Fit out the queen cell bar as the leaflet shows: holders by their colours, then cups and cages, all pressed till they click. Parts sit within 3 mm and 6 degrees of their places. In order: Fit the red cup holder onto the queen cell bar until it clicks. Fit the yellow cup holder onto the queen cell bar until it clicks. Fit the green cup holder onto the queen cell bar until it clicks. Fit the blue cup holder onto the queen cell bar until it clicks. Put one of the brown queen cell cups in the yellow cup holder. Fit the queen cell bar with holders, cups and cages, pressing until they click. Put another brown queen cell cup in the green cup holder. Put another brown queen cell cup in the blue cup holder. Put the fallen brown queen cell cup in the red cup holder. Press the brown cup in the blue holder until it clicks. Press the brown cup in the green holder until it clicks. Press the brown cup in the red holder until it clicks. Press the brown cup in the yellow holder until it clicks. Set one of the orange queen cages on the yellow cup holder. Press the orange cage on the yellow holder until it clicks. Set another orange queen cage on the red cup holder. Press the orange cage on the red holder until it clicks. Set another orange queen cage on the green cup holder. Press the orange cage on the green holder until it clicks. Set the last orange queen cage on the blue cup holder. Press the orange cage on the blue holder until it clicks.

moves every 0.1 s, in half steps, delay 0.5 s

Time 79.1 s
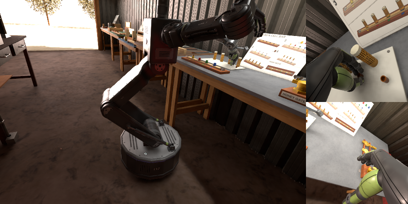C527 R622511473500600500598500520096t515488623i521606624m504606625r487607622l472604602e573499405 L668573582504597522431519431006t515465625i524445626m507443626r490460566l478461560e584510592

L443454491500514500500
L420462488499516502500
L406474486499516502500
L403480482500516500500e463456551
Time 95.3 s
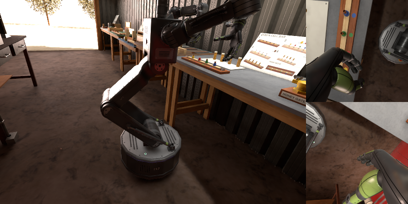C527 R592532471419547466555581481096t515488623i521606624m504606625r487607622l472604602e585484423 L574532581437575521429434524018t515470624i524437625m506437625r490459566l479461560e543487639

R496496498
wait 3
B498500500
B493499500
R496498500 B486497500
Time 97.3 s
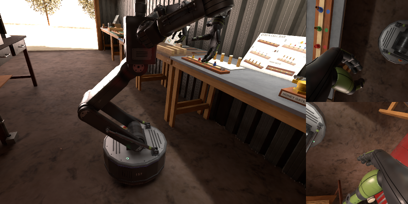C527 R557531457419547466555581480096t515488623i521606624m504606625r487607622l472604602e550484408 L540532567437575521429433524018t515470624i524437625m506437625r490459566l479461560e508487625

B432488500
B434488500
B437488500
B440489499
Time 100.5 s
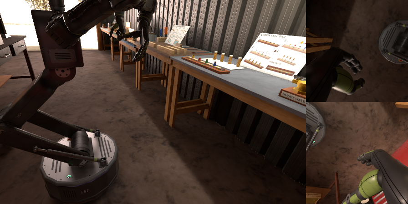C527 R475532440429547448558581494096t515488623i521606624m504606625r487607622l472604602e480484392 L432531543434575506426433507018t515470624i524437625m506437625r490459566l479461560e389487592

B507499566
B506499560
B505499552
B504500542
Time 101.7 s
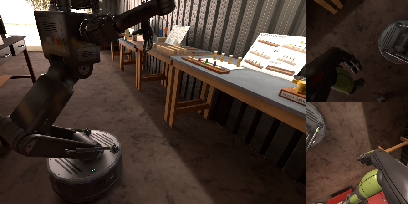C527 R482531496466547418553581525096t515488623i521606624m504606625r487607622l472604602e512484457 L392531563441575470433434467018t515470624i524437625m506437625r490459566l479461560e330487581

hold
hold
hold
R498502499 L498502499
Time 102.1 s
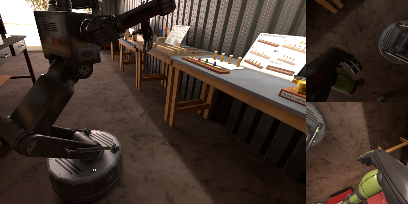C527 R482531496467547418553581525096t515488623i521606624m504606625r487607622l472604602e512484458 L392531562441575470433434467018t515470624i524437625m506437625r490459566l479461560e330487581

R498508499e500510500 L498508499e500510500
R499518497e500520500 L498518499e500520500
R499524497e500528500 L499526497e500528500
R499532497e500534500 L499532497e500534500
R498540499e500540500 L499540497e500540500
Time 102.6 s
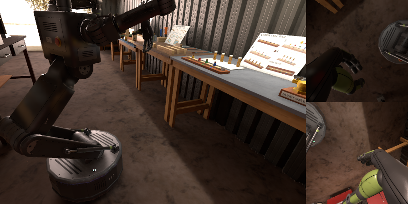C527 R482531497467547418553581525096t515488623i521606624m504606625r487607622l472604602e512484458 L392531563441575470433433467018t515470624i524437625m506437625r490459566l479461560e330487581

R498548499e502546501 L498546499e499546502
R500548500e502546501 L498548499e499546502
R501540498e500542500 L498542499e500542500
R499538497e500542500 L498540499e500542500
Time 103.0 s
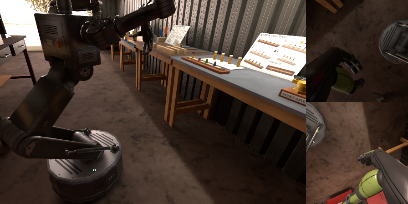C527 R482536497467547418553581525096t515488623i521606624m504606625r487607622l472604602e512488458 L392536563441575470433434467018t515470624i524437625m506437625r490459566l479461560e330491581

R498540499e500542500 L499538497e500542500
R498540499e500542500 L499540497e500542500
R498540499e500542500 L498540499e500542500
R499538497e500540500 L500538500e500540500
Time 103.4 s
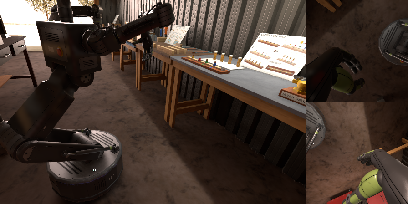C527 R482546497467547418553581525096t515488623i521606624m504606625r487607622l472604602e512497458 L392546563441575470433434467018t515470624i524437625m506437625r490459566l479461560e330501582

R499536497e500538500 L500536500e500538500
R499534497e500538500 L499536497e500538500
R498536499e500538500 L499536497e500538500
R498536499e500538500 L498536499e500538500
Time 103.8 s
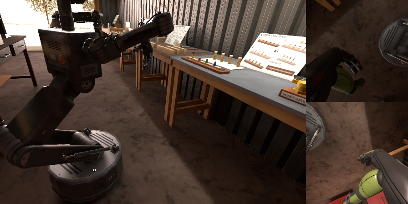C527 R482555497467547418553581525096t515488623i521606624m504606625r487607622l472604602e512506458 L392555563441575470433434467018t515470624i524437625m506437625r490459566l479461560e330510582

R500536500e500538500 L498536499e500538500
R500536500e500538500 L498536499e500538500
R498536499e500538500 L498536499e500538500
R499536497e498538499 L500534500e500538500
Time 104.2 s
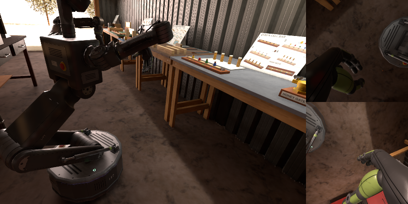C527 R482564496467547418553581525096t515488623i521606624m504606625r487607622l472604602e512515458 L392564563441575470433434467018t515470624i524437625m506437625r490459566l479461560e330518582

R499538497e498540499 L500538500e500540500
R498540499e500542500 L499540497e500542500
R500540500e500542500 L499540497e500542500
R500542500e500542500 L498542499e500542500
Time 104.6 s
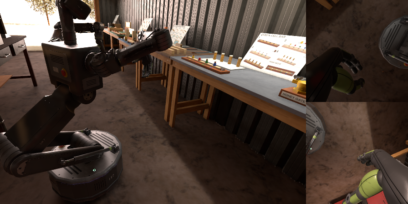C527 R482572497467547418553581525096t515488623i521606624m504606625r487607622l472604602e512523458 L392572563441575470433433467018t515470624i524437625m506437625r490459566l479461560e330527582

R500540500e500542500 L500540500e500542500
R498540499e500542500 L500540500e500542500
R498540499e500542500 L500540500e500542500
R498540499e500542500 L498540499e500542500
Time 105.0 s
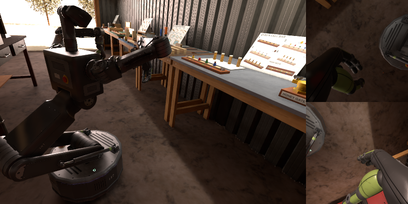C527 R482581496467547418553581525096t515488623i521606624m504606625r487607622l472604602e512532458 L392581563441575470433434467018t515470624i524437625m506437625r490459566l479461560e330536582

R500538500e500542500 L498540499e500542500
R501536498e500540500 L499536497e500540500
R501532498e498536499 L501532498e501536498
R498524499e496530498 L500524500e501530498
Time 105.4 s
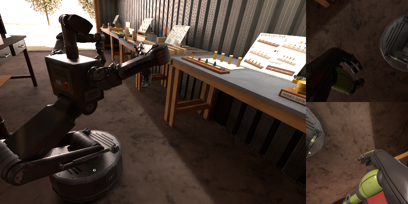C527 R482590497467547418553581525096t515488623i521606624m504606625r487607622l472604602e512541458 L392590563441575470433434467018t515470624i524437625m506437625r490459566l479461560e330545582

R498514499e498520499 L500514500e501520498
R498506499 L498506499
hold
hold
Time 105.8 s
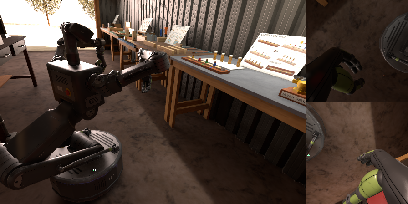C527 R482599497467547418553581525096t515488623i521606624m504606625r487607622l472604602e512551458 L392599563441575470433434467018t515470624i524437625m506437625r490459566l479461560e330554582

hold
hold
Li500499500
Lt500506502i500492502m500505497
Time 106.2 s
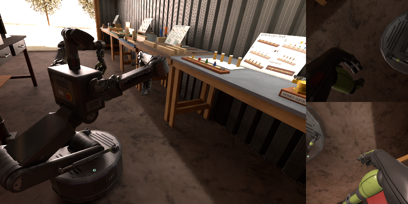C527 R482603496467547418553581525096t515488623i521606624m504606625r487607622l472604602e512555458 L392603563441575470433433467018t515470624i524437625m506437625r490459566l479461560e330559581

Lt499520503i497477503m499517482
Lt500533500i496466500m499521463
Lt501534497i493469496m500512459
Lt501523496i495481495m501503474
Li496492497m501500489
Lm500500495
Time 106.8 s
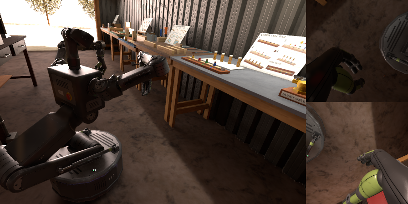C527 R482603496467547418553581525096t515488623i521606624m504606625r487607622l472604602e512555458 L392603563441575470433434467020t515471625i524434626m506438625r490459566l479461560e330559581

Lm500499496
hold
hold
hold
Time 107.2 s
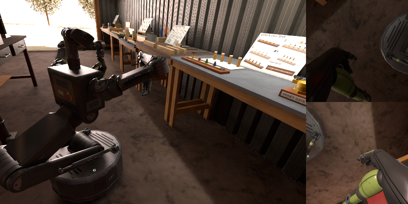C527 R482603496467547418553581525096t515488623i521606624m504606625r487607622l472604602e512555458 L392603563441575470433434467067t515509624i517397625m506457580r490459566l479461560e330559581

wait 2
L504502502500496500500t500492502i500508502
L507508505500492500500t500483502i500518502
L509512508499488497500
L511516509499484497500t500489500i500512500
R500498500 L519524512499478497500t500492500i500511500
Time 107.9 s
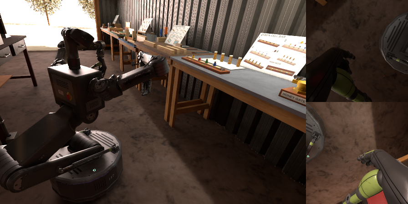C527 R482603496467547418553581525096t515488623i521606624m504606625r487607622l472604602e512555458 L392603563441575470433434467072t515512623i516394624m506457575r490459566l479461560e330559581

L526532516499474497500t500490500i500512500
L529536519497470497500t500490500i500511500
L528542521496466498500t500492500i500512500
L529544523498462499500t500492500i500505500
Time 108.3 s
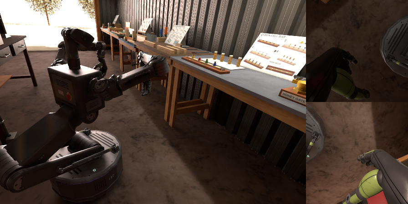C527 R482603496467547418553581525096t515488623i521606624m504606625r487607622l472604602e512555458 L394605564444575466435434462047t515496625i516411626m506457575r490459566l479461560e330559582

L529548523498462499500t500490500i500506500e510514507
L525550522498464499500t500500499e508514506
L524548521498464499500t500499499i500507499m500500498r500500499l500500499
L522550520498464499500t499495500i499502500m500500499r500501500l501500500
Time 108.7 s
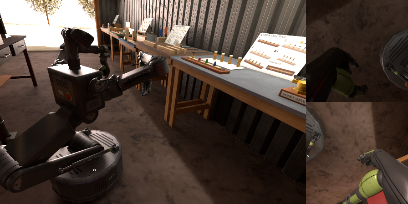C527 R482603497467547418553581525096t515488623i521606624m504606625r487607622l472604602e512555458 L400612567453575453443434451029t515485625i516425626m506457575r490459566l479461560e332562583

L520552519498464499500t500495499i500502499m500500499r500500499l500500499
L518554519497464501500i500502499m500500499r500500499l500500499
L516554518497464503500t500498500i499499500m500500501r500500501l500500501
L514556519497464503500i499498501
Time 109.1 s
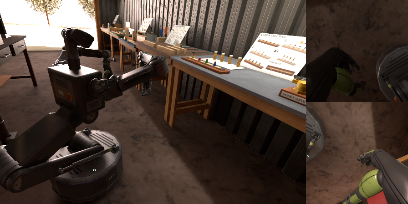C527 R482603497467547418553581525096t515488623i521606624m504606625r487607622l472604602e512555458 L407623572468574441459433438019t515479625i516433626m506457574r490459566l479461560e335566585

L512556518499464502500r500500501e507518505
L510558517498464504500e511516505
L506560516498464504500
L504562515498464506500
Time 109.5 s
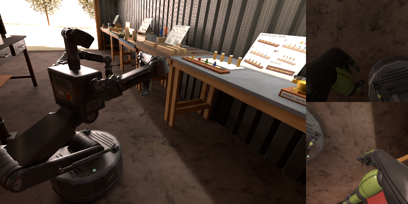C527 R482603497467547418553581525096t515488623i521606624m504606625r487607622l472604602e512555458 L412635576485572433478431431013t515474624i516436625m506457573r490460565l479461558e337571587

L503562514498464506500
L499564513499464506500
L495564511499464506500
L493566510499464506500
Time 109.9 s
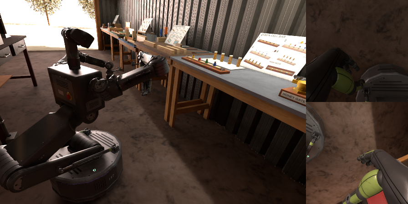C527 R482603497467547418553581525096t515488623i521606624m504606625r487607622l472604602e512555458 L415648580502571429499429429013t515473624i515433626m506457574r490460566l479461560e339576588

L492568509499464506500
L489568506499464508500e510526502
L485568504499466508500e513522501
L481568505501466509500e504528500
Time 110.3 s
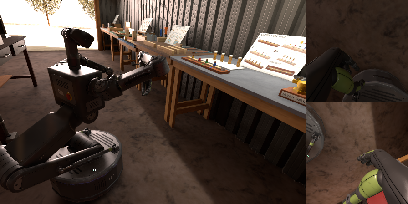C527 R482603497467547418553581525096t515488623i521606624m504606625r487607622l472604602e512555458 L416663583518570431521429433013t515473624i515433626m506457574r490460566l479461560e341582589

L477570503501464509500e503532499
L474572500500464511500
L471574496502464512500
L468574493502466512500
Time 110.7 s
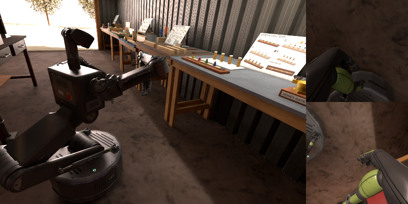C527 R482603497467547418553581525096t515488623i521606624m504606625r487607622l472604602e512555458 L415678585532571437542430443013t515473624i515433626m506457574r490460566l479461560e343589589

L465570491502466512500
L460570492501466513500e493548491
L455572487503466514500e488548488
L452570484503466514500
